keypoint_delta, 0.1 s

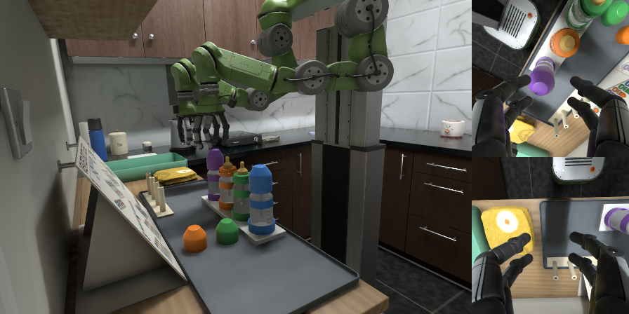R -187 161 1055, 0 100 0, 48 0 -88, 56, tips 19 -36 147, 18 36 147, -18 36 147, -18 -37 147. L -80 144 854, -1 100 0, -50 0 -87, 57, tips 18 36 147, 18 -36 147, -18 -36 147, -18 36 147. Base. Camera 354, -1 22 98, 100 5 0

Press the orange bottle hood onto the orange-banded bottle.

R500500500498500503502500496t500500500i500500500m500500500r500500500 L492500448508500490494500508t500500500i500500500m500500500r500500500 B500500500
